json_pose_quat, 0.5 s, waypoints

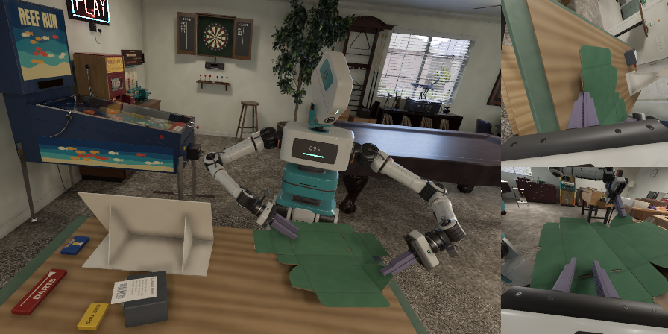R 379 -11 848, -1 91 -42, 100 1 0, 40. L 548 322 898, 38 -69 -62, 10 -64 77, 2. Base. Camera 1401 43 1548, -89 -24 -38, -30 95 9
{"right": {"position": [0.379, -0.011, 0.848], "rotation": [0.380, -0.593, -0.600, -0.379], "gripper": 0.040}, "left": {"position": [0.548, 0.322, 0.898], "rotation": [0.408, 0.891, 0.125, 0.155], "gripper": 0.002}, "base": [0.000, 0.000, 0.000]}

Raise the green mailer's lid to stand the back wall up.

{"right": {"position": [0.377, -0.013, 0.835], "rotation": [0.372, -0.600, -0.606, -0.367]}, "left": {"position": [0.495, 0.309, 0.962], "rotation": [0.480, 0.792, -0.063, 0.372], "gripper": 0.000}}
